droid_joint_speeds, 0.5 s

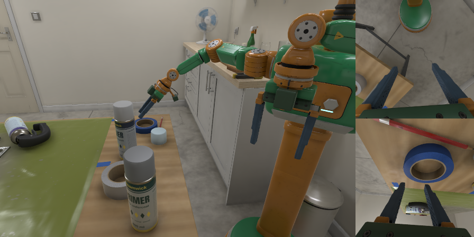R joints 79 122 -114 78 114 -19 -13, 177 -631 804, 46 -45 -76, 70 72 0, 45. L joints 111 -1 -87 78 110 -97 81, 327 -42 953, 0 0 -100, 0 100 0, 80. Torso joints 713. Camera 749 9 1199, -72 -54 -45, -60 80 1

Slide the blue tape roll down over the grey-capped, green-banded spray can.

[0.47, 0.09, -0.29, -0.22, 0.11, -0.11, -0.43, 0.44, 0.00, 0.00, 0.00, -0.01, 0.00, 0.00, 0.00, 0.00, 0.001]
